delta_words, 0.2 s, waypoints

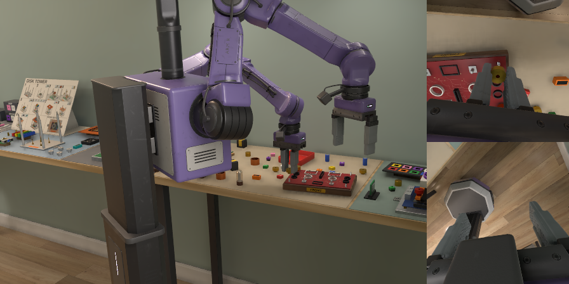R 335 356 1144, 0 100 0, 51 0 -86, 94. L 223 524 1464, 0 100 0, -79 0 61, 22. Base. Camera 600, -1 28 96, 100 5 0

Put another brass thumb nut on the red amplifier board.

R right 0 L down 8 close 22 B500500500
